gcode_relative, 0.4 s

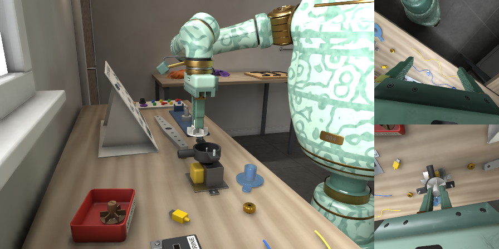R 428 -198 163, 1 0 -100, -38 -92 0, 16. L 319 249 286, -1 0 -100, -1 100 0, 110. Base. Camera 847 327 366, -57 -77 -30, -81 59 0

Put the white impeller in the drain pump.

T1 G91 G1 X-11.2 Y11.7 Z-27.0 A0.0 B0.0 C0.0 S0.0
